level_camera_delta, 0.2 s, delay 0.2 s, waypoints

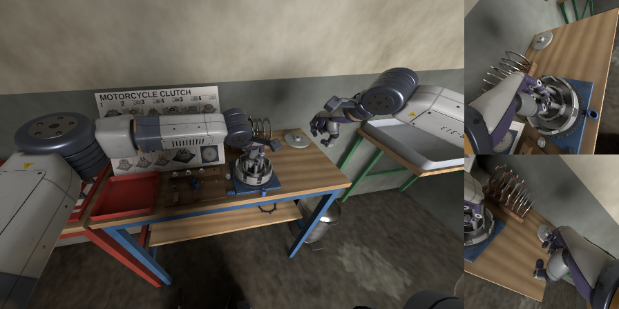R 285 314 434, 0 100 0, -18 0 98, 15, tips 17 26 106, 18 68 108, 6 43 74, -9 40 66, -21 39 59. L 78 404 423, 0 100 0, -54 0 -84, 2, tips 10 -34 126, 28 -58 126, 7 -44 70, -10 -41 61, -22 -41 56. Base. Camera 1307, 0 65 76, 100 0 0

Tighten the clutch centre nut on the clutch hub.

R500500500500500500501t500500500i500500500m500500500r500500499l500500500 L501500498500501500510t507506499i488493500m500500499r500500500l501500499 B499500500
